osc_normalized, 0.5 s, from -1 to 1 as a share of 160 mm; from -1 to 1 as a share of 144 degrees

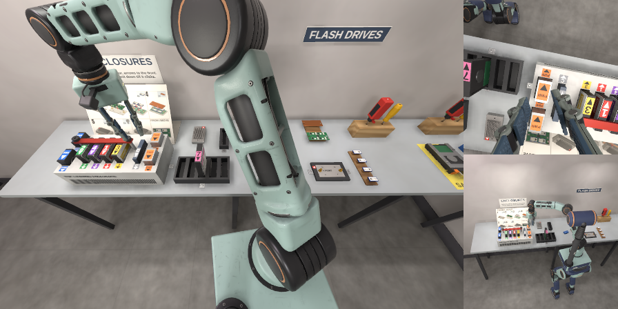R 427 389 305, 0 1 -100, -31 95 1, 37. Base. Head -9 53. Camera -7 123 689, 60 -9 -79, -15 -99 0

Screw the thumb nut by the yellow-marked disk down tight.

[-0.014, -0.013, 0.005, 0.000, 0.000, 0.000, 0.46, 0.000, 0.000, 0.000, 0.000, 0.000]
